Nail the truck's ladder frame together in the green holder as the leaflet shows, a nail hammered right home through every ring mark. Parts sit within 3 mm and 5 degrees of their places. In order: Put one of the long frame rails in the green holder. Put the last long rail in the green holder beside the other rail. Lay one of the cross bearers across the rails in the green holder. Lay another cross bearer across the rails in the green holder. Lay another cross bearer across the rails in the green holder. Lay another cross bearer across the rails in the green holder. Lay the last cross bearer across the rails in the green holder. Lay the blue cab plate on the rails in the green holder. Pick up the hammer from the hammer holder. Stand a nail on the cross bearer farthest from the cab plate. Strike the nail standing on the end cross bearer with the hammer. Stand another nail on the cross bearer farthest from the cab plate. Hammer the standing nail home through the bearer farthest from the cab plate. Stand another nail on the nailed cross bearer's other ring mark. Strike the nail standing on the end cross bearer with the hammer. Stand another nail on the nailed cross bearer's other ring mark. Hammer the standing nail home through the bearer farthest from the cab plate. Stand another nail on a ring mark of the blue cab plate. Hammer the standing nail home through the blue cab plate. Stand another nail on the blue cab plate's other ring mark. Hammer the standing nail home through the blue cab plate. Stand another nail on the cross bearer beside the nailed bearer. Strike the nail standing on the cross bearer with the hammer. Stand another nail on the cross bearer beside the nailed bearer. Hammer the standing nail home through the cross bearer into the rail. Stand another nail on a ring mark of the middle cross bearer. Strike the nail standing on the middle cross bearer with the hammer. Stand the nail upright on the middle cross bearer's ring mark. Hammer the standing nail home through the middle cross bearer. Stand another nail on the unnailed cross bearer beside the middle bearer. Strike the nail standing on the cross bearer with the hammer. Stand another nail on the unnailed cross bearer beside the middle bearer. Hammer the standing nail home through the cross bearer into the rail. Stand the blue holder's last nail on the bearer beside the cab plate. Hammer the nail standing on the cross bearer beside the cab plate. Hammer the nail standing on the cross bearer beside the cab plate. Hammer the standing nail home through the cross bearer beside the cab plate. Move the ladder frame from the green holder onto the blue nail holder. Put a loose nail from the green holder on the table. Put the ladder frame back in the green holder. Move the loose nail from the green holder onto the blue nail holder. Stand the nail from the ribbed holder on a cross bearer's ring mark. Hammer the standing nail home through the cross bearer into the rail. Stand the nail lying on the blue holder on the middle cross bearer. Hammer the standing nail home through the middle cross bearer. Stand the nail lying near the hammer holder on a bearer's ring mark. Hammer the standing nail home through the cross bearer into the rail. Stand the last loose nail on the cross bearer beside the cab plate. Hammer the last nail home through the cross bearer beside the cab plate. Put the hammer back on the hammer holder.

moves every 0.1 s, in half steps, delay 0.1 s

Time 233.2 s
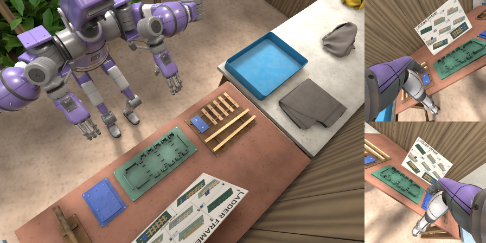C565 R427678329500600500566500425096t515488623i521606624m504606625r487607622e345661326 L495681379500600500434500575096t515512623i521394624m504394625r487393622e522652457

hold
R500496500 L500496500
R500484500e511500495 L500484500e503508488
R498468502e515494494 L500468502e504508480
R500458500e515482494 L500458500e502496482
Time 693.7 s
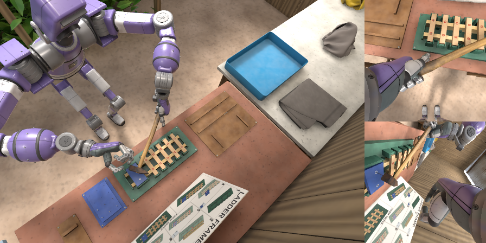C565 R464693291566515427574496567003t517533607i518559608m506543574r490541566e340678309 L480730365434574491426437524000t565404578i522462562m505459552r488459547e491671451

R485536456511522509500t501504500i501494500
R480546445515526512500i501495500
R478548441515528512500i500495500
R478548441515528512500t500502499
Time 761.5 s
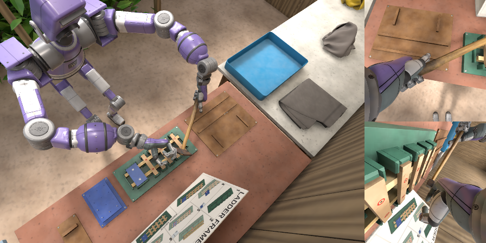C565 R504718303556520419580512559007t517531606i518563608m506544574r490540566e387683317 L526730385432573489427436526000t565404578i522462563m506459552r488459547e491674454

Ri500499499
hold
hold
hold
Ri500499500
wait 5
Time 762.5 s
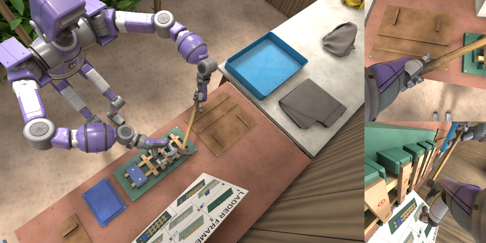C565 R504718303556520420580511559007t517531606i518563608m506544574r490540566e387684317 L526730385432573489427436526000t565404578i522462563m506459552r488459547e491674454

hold
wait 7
R498512498
R498516498
R498518498
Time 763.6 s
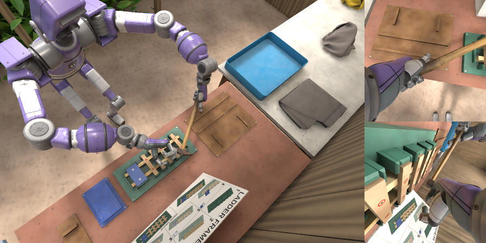C565 R504718303556520420580511559007t517531606i518563608m506544574r490540566e387684317 L526730386432573489427436526000t565404578i522462563m506459552r488459547e491674454

R498522496
R498526496
R498528496
hold
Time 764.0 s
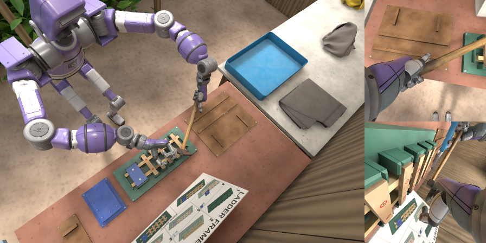C565 R504719303556520420580509559007t517531606i518563608m506544574r490540566e387685317 L526730386432573489427436526000t565404578i522462563m506459552r488459547e491674454

hold
hold
R498530496
R498534496i500498500
R498536496
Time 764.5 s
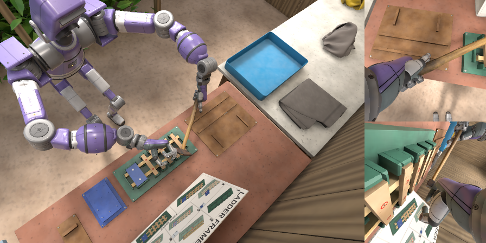C565 R504719303557521420580508559007t517531606i518563608m506544574r490540566e387686317 L525730386432573489427436526000t565404578i522462563m506459552r488459547e491674454

R498538496
R499540494491500507500
R499540494i501498500
hold
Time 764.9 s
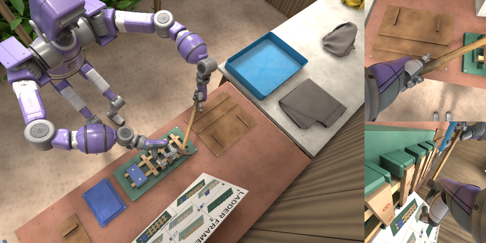C565 R504720303557521421580507559007t517531606i518563608m506544574r490540566e387687317 L526730386433573489427437526000t565404578i522462563m506459552r488459547e491674454

R497540494
Ri501497499
R497540494
R497542494
R497544494
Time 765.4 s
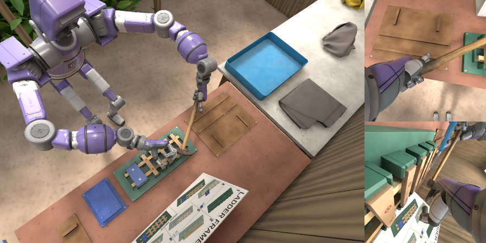C565 R504720303557521421580507559007t517531606i518563608m506544574r490540566e387687317 L525730386433573489427437525000t565404578i522462563m506459552r488459547e491674454

R497546494
R497548494i501497499
R497550492
R497554492
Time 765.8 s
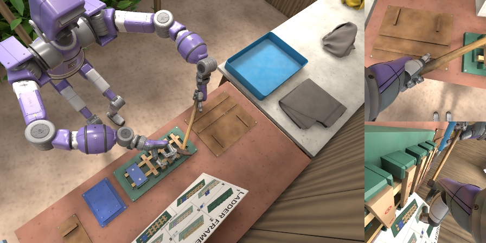C565 R504720303557521421580506559007t517531606i518563608m506544574r490540566e387688317 L525730386433573489427437525000t565404578i522462563m506459552r488459547e491674454

R497558492
R497560492
hold
hold
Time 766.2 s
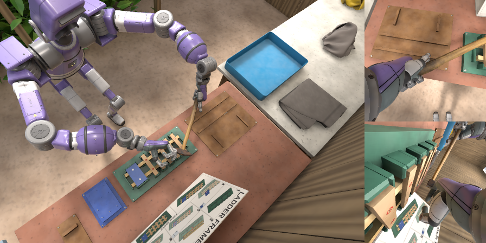C565 R504721303557522421580504560007t517531606i518563608m506544574r490540566e387689317 L525730386433573489427437525000t565404578i522462563m506459552r488459547e491674454

hold
R511444505e517424506
R528332517i501496499e526336521
R530308519i500499500e523342533 Le498492496
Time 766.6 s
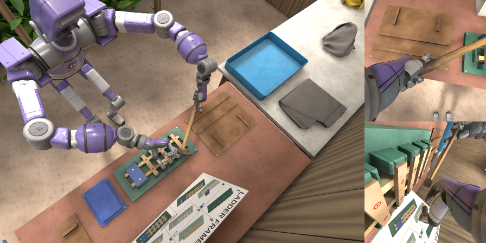C565 R507705304557522420580509559005t517531606i518560607m506544574r490540566e389673319 L526731385432573490427436526000t565404578i522462562m506459552r488459547e492674454

R508400515 L498496502498500500500
R492492495500506502500t500505500i500496501
R484528478508512501500 L500502496
R475546469514520500500i500495500
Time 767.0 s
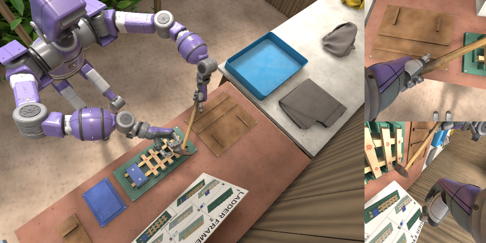C565 R507695303553523418582510556001t517535606i518558608m506544574r490540566e389664321 L526730385432573490427436525000t565404578i522462563m506459552r488459547e492674454

R466556462518526500500t500503500i500495500 L500500500500500500500
R462560458520528500500i501495500
R464560458522528498500t500502500
R470552464518524498500t500502500i500497499e495524493
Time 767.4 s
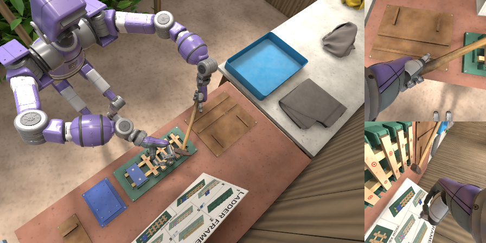C565 R499708295536535414592503539000t517538607i519553608m506544574r490540566e387672318 L526730385432573490427436525000t565404578i522462562m506459552r488459547e491674454

R477540473514518500500t500504500
R486522484508510501500t500504500 L500500500500500498500
R495512493t500500499
Rt501502498i501496498m500500499r500500498
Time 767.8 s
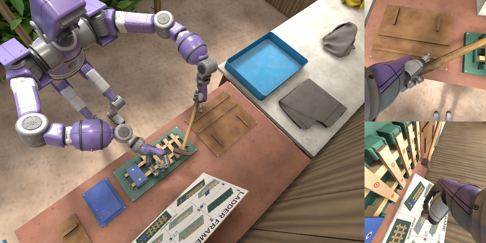C565 R495714291528541413595500531000t517540607i519552608m506544574r490540566e387674317 L526730385433573490427436525000t565404578i522462562m506459552r488459547e491673454

R500500502m500500497r500500497
Rt501506497i501493497r500500497
Rt500502499i500498499m500500497r500500497
Rm500500497r500500497 L500488500
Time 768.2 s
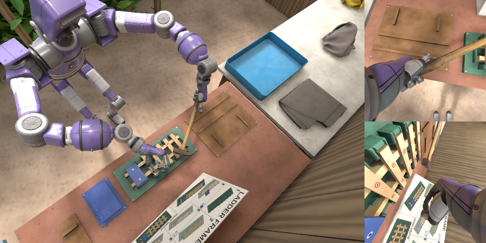C565 R495714291528541413595500531000t518539606i519550608m506544571r490540563e387674317 L526730385433573490427436525000t565404578i522462562m506459552r488459547e491673454

Rt500503499m500500497r500501498 L500470500
Rt500502499 L500452500
Rr500501499 L500442500
L500446498492500495500
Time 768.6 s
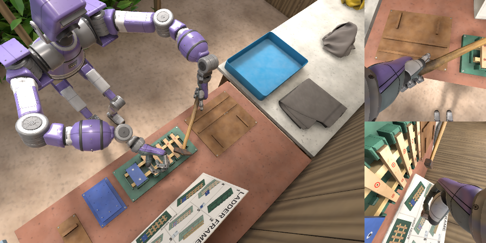C565 R495714291528541413595501531000t517539606i519551608m506544568r490541561e387674317 L526722386433574491427436524000t565404578i522461563m506459552r488459547e491670453

R500500500 L500458496485498486500e498472538
L498464500483494474500
Ri501499499 L494468503482490460500
L487472505483488452500
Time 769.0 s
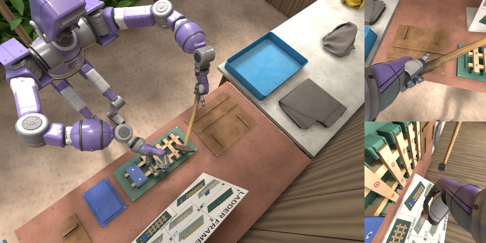C565 R495714291528541413595501531000t517539606i519551608m506544568r490542560e387674317 L526714385449585483415454525000t565404579i522461563m506459552r488459547e490663465

L486474502481488452500e490492575
L486474502481490452500e493512564
L486474502481490452500e494520554
L486476502481488452500e493514542
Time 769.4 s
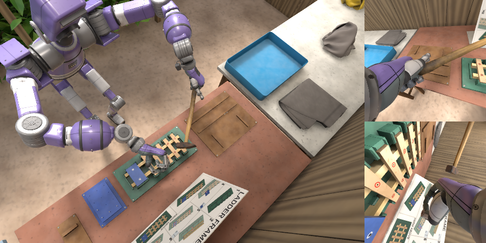C565 R495714291528541413595501531000t517540606i520551608m506544568r490542560e387674317 L524709385485595471403491521000t565404579i522462563m506459552r488459547e488663478

L486476502481488450500e495512528
L485478504483488450500e496508520
L486478502483488452500e499510510
L486478502483488452500
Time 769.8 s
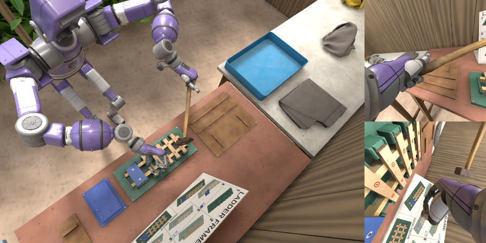C565 R495714291528541413595500531000t517540606i520551608m506544568r490542560e387674317 L523705386523590462405529511000t565404579i522462563m505459552r488459547e487665482

L488480503483488450500
L488480501483490450500
L488482501485490454500
L490484499486490462500e509506475
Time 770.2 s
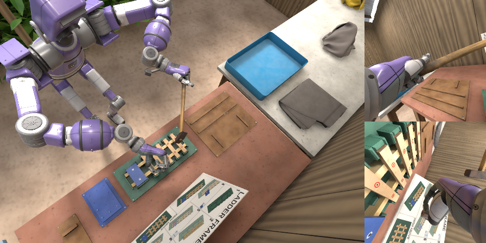C565 R495714291528541413595501531000t517540606i520551608m506544568r490542560e387674317 L521700386556572458421561500000t565404579i522462562m505459552r488459547e489668479

L494486499489492473500
L496406483461494486500e500484486
L498282462418496499500e493454491
L496358477445500502500e494470499
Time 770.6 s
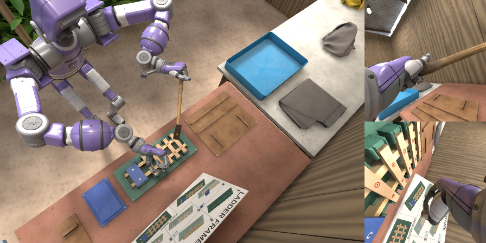C565 R495714291528541413595501531000t517540606i520551608m506544568r490542560e387674317 L521677381566550444430568477000t565404579i522463562m505459552r488459547e488664475

L498602520532500500500e505526507
L507794547599500495500e516572486
L508838555615500493500e520584450
L501656528553502496500e508538467
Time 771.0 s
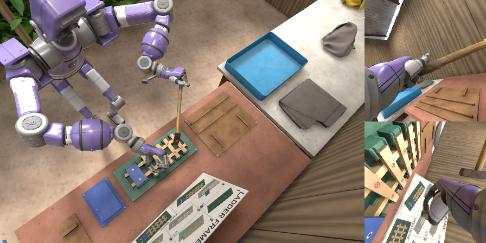C565 R495714291528541413595501531000t517540606i520551608m506544568r490542560e387674317 L522721390568569476432572514000t565404578i522463562m505459552r488459548e491674471

Re500496500 L496386485459502504500e493470529
L495350473439500507500e492470533
L494488483461500504500t498500501e502520496
Ri500498499 L500590498t500502503e509540477
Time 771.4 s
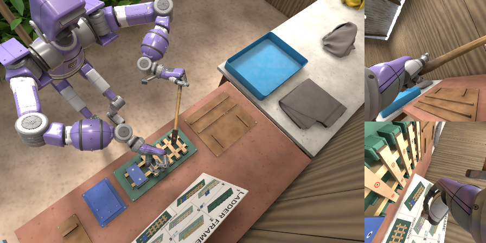C565 R495714291528541413595500531000t517540606i520551608m506544568r490542560e387673318 L520708386567561458431572495000t564403578i522463561m505459552r488459547e490673473

L502556498t501501502e504526482
hold
hold
R500502502500498500500i500498499 L500500502
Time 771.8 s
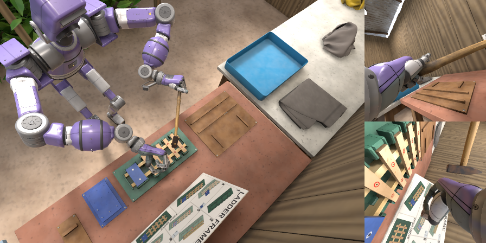C565 R495714291528541413595500531000t517539606i520551608m506544568r490542560e387674318 L520715386567561458431572495000t566405579i522463562m505459552r488459547e491676471

R499502508500492500500
R496502518502482500500
R495502528502474500500 L498498500494500501500
R495506532502468502500
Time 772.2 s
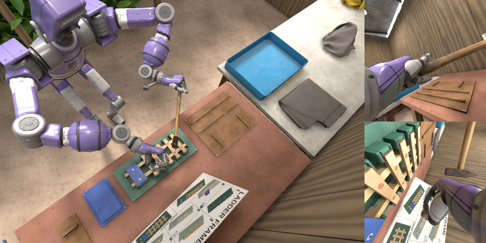C565 R495715295539542418591500543000t517539606i520551608m506544568r490542560e383674316 L521716386567561458431572495000t566404579i522463562m505459552r488459547e491676471

R494508534502466502500 L500498500
R494506536502464502500
R494506536502464502500
R494506534502464502500
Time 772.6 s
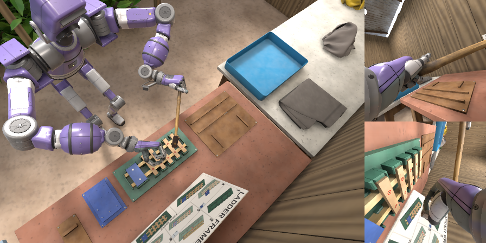C565 R494716303558543430577502564000t517539606i520551608m506544568r490542560e378672314 L521716386567561458431572495000t566404579i522463562m505459552r488459547e491676471

R496506534502464500500
R497506532502464500500
R495506532502464502500
R496506534502464502500
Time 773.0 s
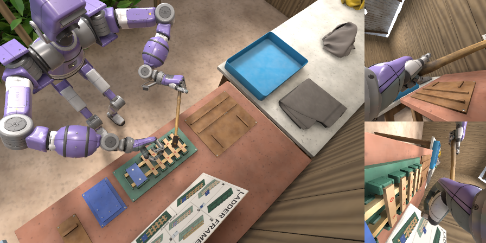C565 R494717311574544449556501583000t517539606i520551608m506544568r490542560e376668314 L521716386567561458431572495000t566404579i522463562m505459552r488459547e491676471

R496506534502466502500
R497506532502466502500
R498508534502464502500
R502510534504464502500
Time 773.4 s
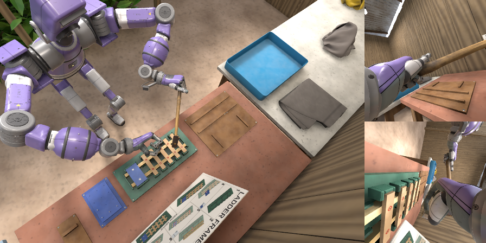C565 R494719319584546470533501594000t517539606i520551608m506544568r490542560e379665316 L521716386567561458431572495000t566404579i522463562m505459552r488459547e491676471

R512516538502466502500
R526524537502470502500
R539532532502480502500
R544534523
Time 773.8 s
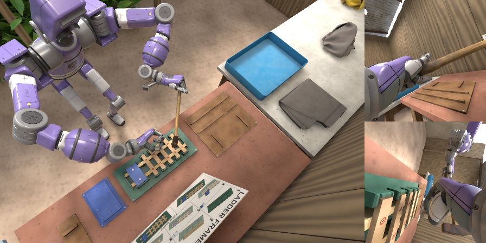C565 R499724327587547489512500599000t517539606i520551608m506544568r490542560e389669320 L521716386567561458431572495000t566404579i522463562m505459552r488459547e491676471

R533532514i500499499
R515528506
R504522500
R500514500
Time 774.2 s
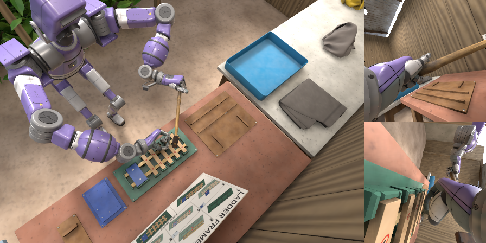C565 R503730329587548490512499599000t517540606i519551608m506544568r490542560e394675322 L521716386567561458431572495000t566404579i522463562m505459552r488459547e491676471

R500510500
R498510500
hold
hold
R500510500 L501362476447500506500e496464516
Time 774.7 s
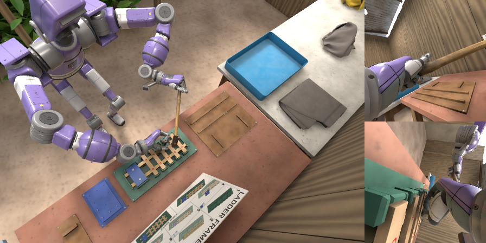C565 R503730329588547490512499599000t517540606i519551607m506544568r490542560e394676322 L520716386567561458431572495000t566404579i522463562m505459552r488459547e491676471

L498270462413500509500e490444515
L495430491472500503500t499500500e499484508
Rt501508495i501492496r500500501 L502702534567500497500e507554487
Rt502515490i503486490m500500499r500500499 L510826551612500492500e514584449
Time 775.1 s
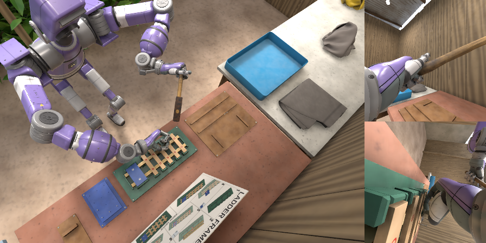C565 R503730329588547490512499599000t517540606i520551607m506544568r490542560e395676322 L520698383566553446429568480000t564402578i522463561m505459552r488459548e491674472

Rt503518487i503483487m500501498r500501498 L503796549603500493500e509586420
Rt503518488i502484488m500500497 L497552510516500500500e502514486
Rm500500497r500501497 L494332477445500508500e494448554
Rm500500497 L497200449407500508500e490414555
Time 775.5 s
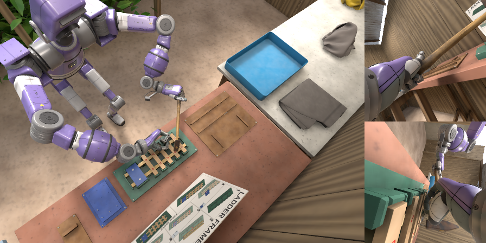C565 R503731329588547490512499599000t516541605i520550606m506544566r490543558e394675322 L521731389567566465431572503000t561399575i522462562m505459552r488460548e491679470

R498510498t504514491i503487491m500500497r500501498 L496206449405500506500t499501502e489424527
Rt503509495i502491495m500501497r500501498 L499438492482500502500t500501501e499482510
Rt502504497i501496497m500501497r500501498 L504696533569500495500t501502501e507546487
Rt501499500i501500500r499501498 L508826553614500492500e512586447
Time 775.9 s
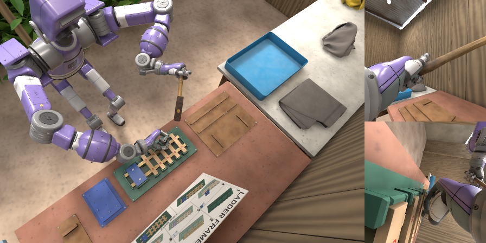C565 R503731329588547490512499599000t516541605i519550607m506545562r490544555e394676322 L520699383566553446429567480000t562402578i522463562m505459552r488459547e491675472

Rm500500501r500499501 L503790549604502491500e508584424
Ri500501501m500499504r500498503 L497554512520502498500e501516490
Rm500499505r500498504 L494330477445500508500e494448554
Rm500499505r500499503 L498202447407500508500e490414553
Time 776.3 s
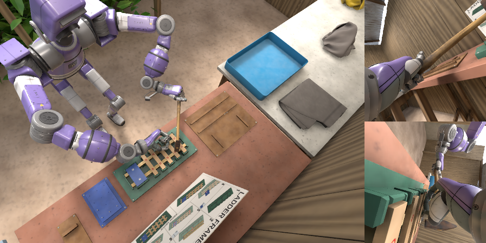C565 R503730329588547490512499599000t517539605i520551606m506544563r490542557e394676322 L521732389567566466431572503000t560399574i522462562m505459552r488460547e491680470

Ri500500501r500499502 L496206449405500506500t500501502e489424527
Rm500500502r500500502 L499436494482500502500t500500501e495484510
Rt501504498i500496499m500500502r500500502 L504690533567500495500t502501502e506544483
Rt502512493i502490493m500500501r500500501 L508828553614500492500e512584447
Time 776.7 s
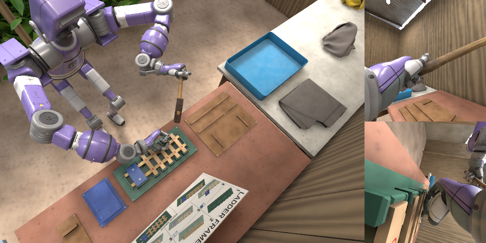C565 R503730329588547490512499599000t517539606i520551607m506544567r490542560e394676322 L520700383566553447429568480000t563402577i522462561m505459552r488459547e491675472

Rt502514492i502488492m500501498r500501498 L503786549602502491500e508582426
Rt502508495i502493496m500500497 L496564514522502498500e502518486
R500510498t501503498i501498499m500500497r500501497 L494352481453500507500e495454548
Rt501499500i501501501m500500497r500501498 L497332474453500505500e495444546
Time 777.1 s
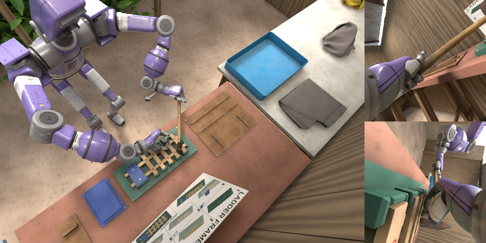C565 R503731329588547490512499599000t517540605i519550606m506544566r490543558e394675322 L521733389568566468431573505000t563401576i522462563m505459552r488460547e492680469

Rm500501498r500500499 L498416486478502502500t500502501e496472518
Rm500500501r500499501 Le499498508
Rm500500503r500499502
Rt500501500r500499502 Lt502502501
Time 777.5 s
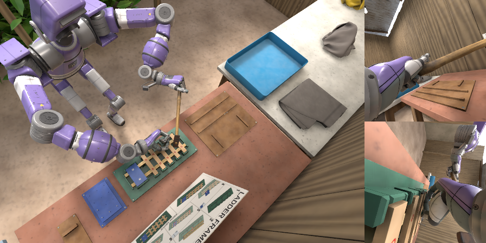C565 R503730329588547490512499599000t517539605i520551606m506544564r490542558e394675322 L520717386567562458430572495000t562403578i522463562m505459552r488459547e491677471

Rm500500502r500499502
Rm500500502
hold
Ri499500501 L502498498
hold
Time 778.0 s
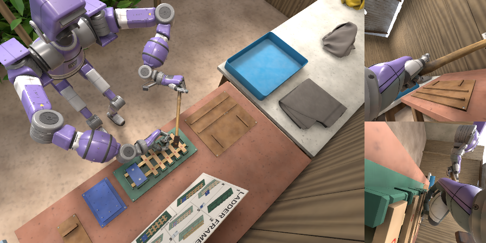C565 R503730329588547490512499599000t517539605i520551606m506544568r490541560e394676322 L521717386567562459431572496000t563403579i522463562m505459552r488459547e491677471

Ri500499501 L500498498494500501500
Rt500502500
L500500500
L502426486470500503500e497480510
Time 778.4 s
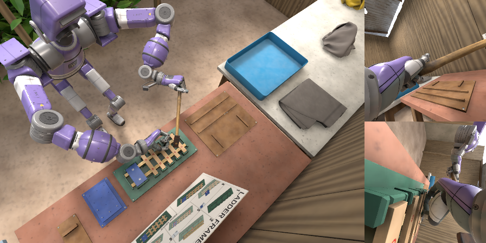C565 R503730329588547490512499599000t517539606i520551606m506544568r490541560e394676322 L520717386567562458431572495000t563403579i522463562m505459552r488459547e491677471

L500294462423500506500e492452515
L497340474439500505500
L500576516522500500500e502520500
L507784545595500494500e510570463
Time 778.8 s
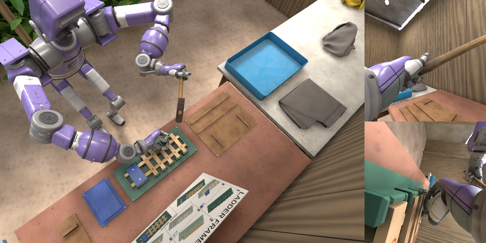C565 R503730329588547490512499599000t517539606i520551607m506544568r490541560e394676322 L520700383566553446429568480000t563403577i522462562m505459552r488459547e490673473

L506840553618500491500e511596421
L499688532565500495500
L495430493475500505500e497476526
L496250459421500509500e493422564
